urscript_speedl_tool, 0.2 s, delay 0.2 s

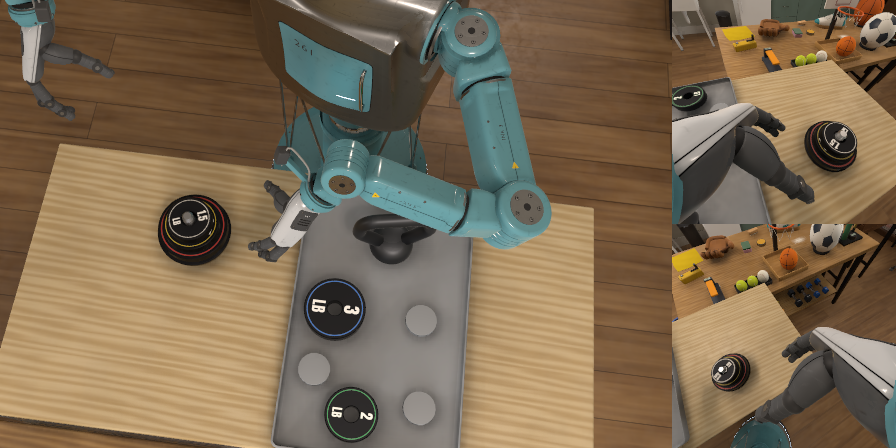R -391 1020 603, 64 74 -19, -73 52 -44, 85, tips 15 -3 124, 21 96 126, 4 97 126. L -110 1154 440, -53 73 43, 20 -38 90, 93, tips 15 7 124, 21 -101 125, 4 -101 125. Base. Camera 1313, 1 94 35, 100 -1 0

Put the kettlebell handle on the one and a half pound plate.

speedl(in_tool([0.000, 0.000, 0.000, 0.00, 0.00, 0.00]), a=5) # right
rq_move(31) # right
set_thumb([0.000, 0.000, 0.000]) # right
set_index([0.000, 0.000, 0.000]) # right
set_middle([0.000, 0.000, 0.000]) # right
speedl(in_tool([-0.201, 0.014, -0.155, -0.22, -0.19, -0.50]), a=5) # left
rq_move(4) # left
set_thumb([0.000, 0.005, 0.000]) # left
set_index([0.000, -0.005, 0.000]) # left
set_middle([0.000, 0.000, 0.000]) # left
set_base([0.000, 0.000, 0.00])
